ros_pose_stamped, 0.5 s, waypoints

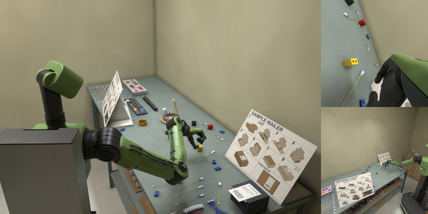R 490 -580 84, -22 -48 -85, 78 -61 15, 10, tips 18 29 106, 18 65 108, 6 43 74, -10 40 66. Base. Camera -843 -368 913, 91 0 -41, 0 -100 -1
pose: {position: {x: 0.4900, y: -0.5798, z: 0.0843}, orientation: {x: 0.874, y: 0.403, z: -0.206, w: 0.179}}
gripper: {position: 0.0102}
thumb: {thumb_x: 0.0176, thumb_y: 0.0291, thumb_z: 0.1065}
index: {index_x: 0.0176, index_y: 0.0654, index_z: 0.1081}
middle: {middle_x: 0.0059, middle_y: 0.0431, middle_z: 0.0737}
ring: {ring_x: -0.0100, ring_y: 0.0402, ring_z: 0.0659}
base: {forward: 0.0000, left: 0.0000, turn_left: 0.000}

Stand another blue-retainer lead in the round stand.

pose: {position: {x: 0.5131, y: -0.4951, z: 0.0644}, orientation: {x: 0.975, y: 0.215, z: -0.039, w: 0.044}}
gripper: {position: 0.0104}
thumb: {thumb_x: 0.0175, thumb_y: 0.0282, thumb_z: 0.1068}
index: {index_x: 0.0174, index_y: 0.0654, index_z: 0.1080}
middle: {middle_x: 0.0058, middle_y: 0.0432, middle_z: 0.0739}
ring: {ring_x: -0.0100, ring_y: 0.0402, ring_z: 0.0652}
